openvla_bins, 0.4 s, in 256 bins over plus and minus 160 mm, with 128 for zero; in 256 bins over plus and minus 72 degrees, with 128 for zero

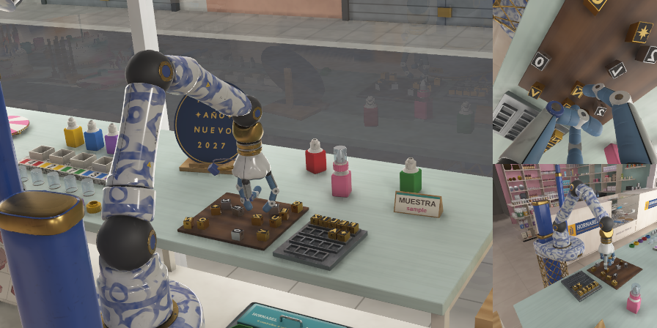R 20 107 1997, 8 92 39, 39 -39 83, 36, tips 0 28 103, 20 11 146, -23 13 147. Base. Camera 938, -9 -92 -39

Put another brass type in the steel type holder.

129 143 131 128 129 128 63 128 128 128 128 128 128 128 128 128 128 128 128
